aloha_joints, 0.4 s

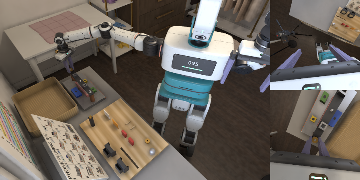R joints 87 107 -101 44 -79 81 37, 89 -819 128, 0 0 -100, 98 -19 0, 27. L joints 162 33 -118 90 147 -108 52, 325 182 536, 0 0 -100, 0 -100 0, 128. Torso joints 386. Base. Camera 915 -39 1052, -63 -22 -75, -32 95 -1
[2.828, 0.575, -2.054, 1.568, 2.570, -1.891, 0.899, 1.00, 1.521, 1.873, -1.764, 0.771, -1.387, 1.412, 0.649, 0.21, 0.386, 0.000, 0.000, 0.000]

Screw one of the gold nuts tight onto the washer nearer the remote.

[2.829, 0.575, -2.054, 1.564, 2.571, -1.895, 0.897, 1.00, 1.482, 1.877, -1.748, 0.783, -1.366, 1.405, 1.558, 0.17, 0.384, 0.000, 0.000, 0.000]
